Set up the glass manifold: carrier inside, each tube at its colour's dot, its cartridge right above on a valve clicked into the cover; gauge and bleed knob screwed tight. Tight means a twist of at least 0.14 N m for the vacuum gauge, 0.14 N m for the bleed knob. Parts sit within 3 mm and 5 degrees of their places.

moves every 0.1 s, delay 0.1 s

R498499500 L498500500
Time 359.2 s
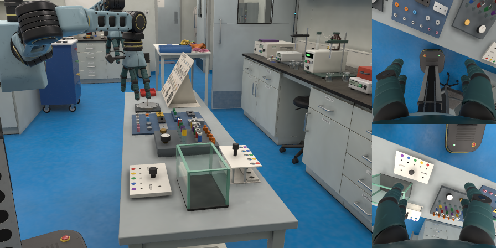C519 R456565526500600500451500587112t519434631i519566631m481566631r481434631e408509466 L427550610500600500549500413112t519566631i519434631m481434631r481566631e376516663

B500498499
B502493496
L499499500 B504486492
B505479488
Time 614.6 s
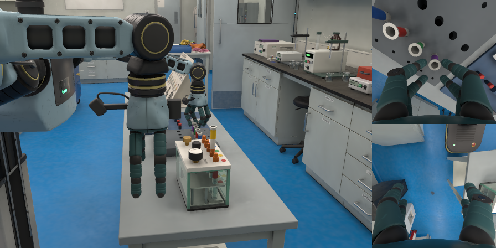C519 R483565380500600500493500600112t519434631i519566631m481566631r481434631e414510347 L510616594500600500424500566026t519521631i519479631m481479631r481520631e437537589

Lt500495500i500506500
Lt500495500i500505500m500505500r500496500
Lt500496500i500504500m500504500r500496500
Lr500496500
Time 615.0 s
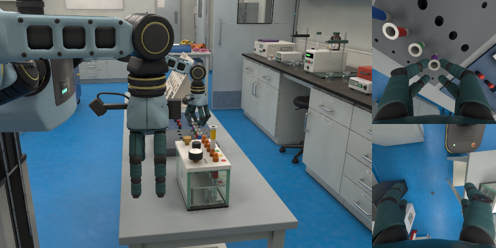C519 R483565380500600500493500600112t519434631i519566631m481566631r481434631e414510347 L510616594500600500424500566014t519515631i519485631m481484631r481516631e437537589

L499496500t500498499i500504499m500502499r500498500
L499489500t500495498i500509497m500506498r500495498
L499476500500501500500t500494497i500510496m500508497r500493497
L499463499500502500500t500493498i500511496m500508497r500493497
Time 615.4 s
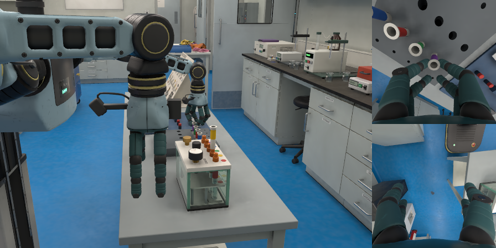C519 R483565380500600500493500600112t519434631i519566631m481566631r481434631e414510347 L510615594500600500425500566011t519514631i519486631m481488630r481513630e437537589

L500451492500507500500
L501442479500517500500
L503441461500528500500e502482499
L505446443500537500500e508481495
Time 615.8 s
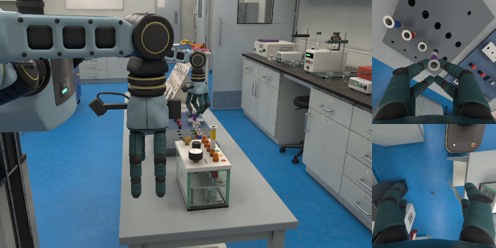C519 R483565380500600500493500600112t519434631i519566631m481566631r481434631e414510347 L511601592500600500430500571009t519513631i519487631m481494628r481508628e435533591

L505455429500544501500
L505465420500550501500
L504472415500553501500
L503477413500555500500
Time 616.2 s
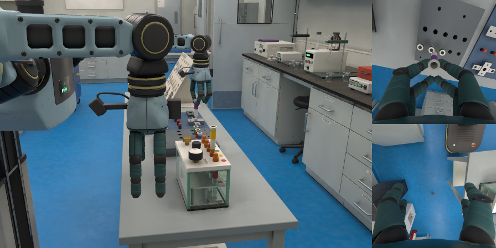C519 R483565380500600500493500600112t519434631i519566631m481566631r481434631e414509347 L513585571500600500469500595009t519513631i519487631m481494628r481508628e438527589

L501479413500556500500e533490473
L499481413500557500500e534489469
L498481413500556500500e535489464
L497481413499554501500e534490460
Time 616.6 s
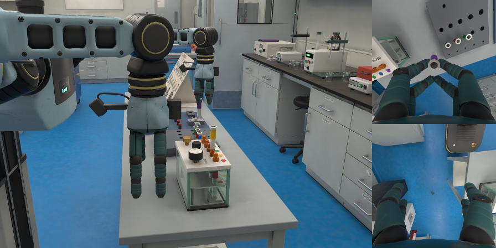C519 R483565380500600500493500600112t519434631i519566631m481566631r481434631e414509347 L515578542500600501532499595009t519513631i519487631m481494628r481508628e448524581

L496483416499550500500e533490456
L496487421499544500500
L496494432499536500500
L497501445499526500500
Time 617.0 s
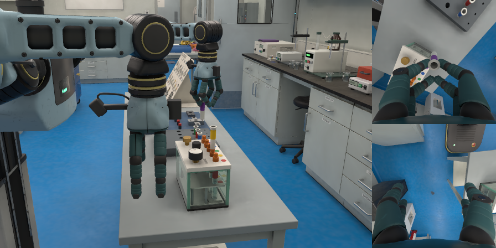C519 R483565380500600500493500600112t519434631i519566631m481566631r481434631e414509347 L515572514500600501579499561009t519513631i519487631m481494628r481508628e460521567

L497507462499518500500
L498511477499512500500
L498512489499507500500
L498510495499504500500
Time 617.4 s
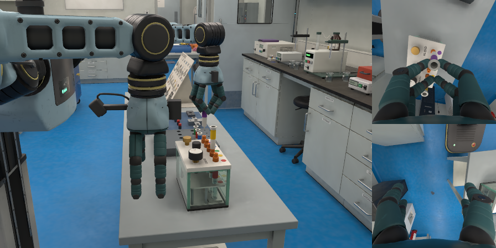C519 R483565379500600500493500600112t519434631i519566631m481566631r481434631e414509347 L515573499500600500592500539009t519513631i519487631m481494628r481508628e465522557

L498507498
L499504500500501499500
hold
L499500501
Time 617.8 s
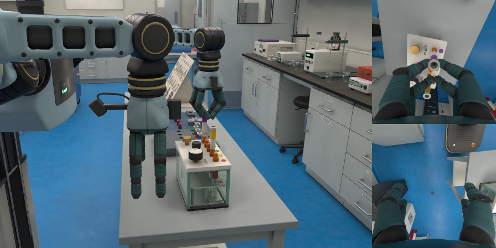C519 R483565380500600500493500600112t519434631i519566631m481566631r481434631e414509347 L514576497500600500594500535009t519513631i519487631m481494628r481508628e466523557

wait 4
L498499502
hold
hold
L499500502
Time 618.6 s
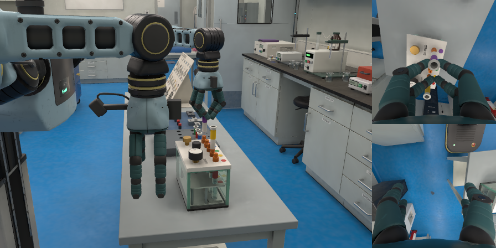C519 R483565380500600500493500600112t519434631i519566631m481566631r481434631e414509347 L514576497500600500594500535009t519513631i519487631m481494628r481508628e466523557

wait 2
L499501502
L498503502
hold
L498502501
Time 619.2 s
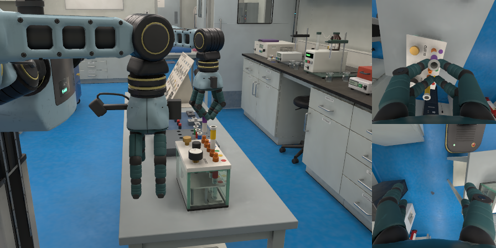C519 R483565380500600500493500600112t519434631i519566631m481566631r481434631e414509347 L514577498500600500594500535009t519513631i519487631m481494628r481508628e466524557

L499501501
hold
hold
hold
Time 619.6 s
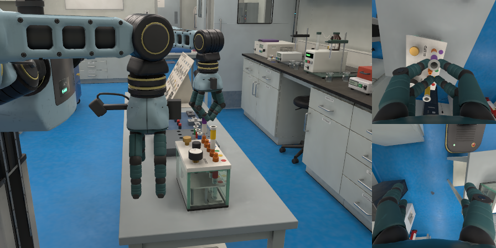C519 R483565380500600500493500600112t519434631i519566631m481566631r481434631e414509347 L514578498500600500594500535009t519513631i519487631m481494628r481508628e466524557

hold
L499501501
L499502500
L499502500
L499503500
L499504501
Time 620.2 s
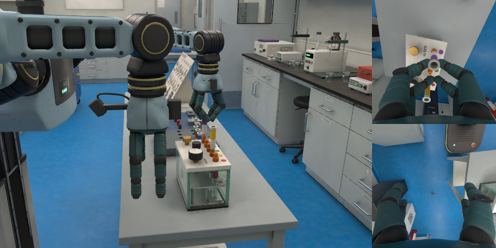C519 R483565380500600500493500600112t519434631i519566631m481566631r481434631e414509347 L514578498500600500594500535009t519513631i519487631m481494628r481508628e466524557

L499506501
L499505501
L499505501
hold
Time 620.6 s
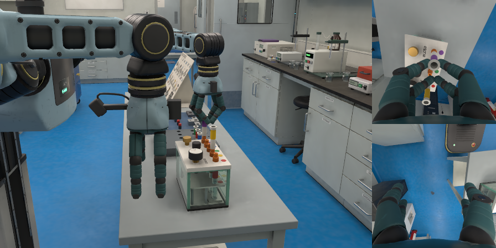C519 R483565380500600500493500600112t519434631i519566631m481566631r481434631e414509347 L514580498500600500594500535009t519513631i519487631m481494628r481508628e466525557

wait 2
Lt500497499i500505499m500501500r500499500
Lt500499500i500499500m500501500r500501500
Lt500502500i500498500m500498500r500502500
Lt500504500i500496500m500496500r500504500
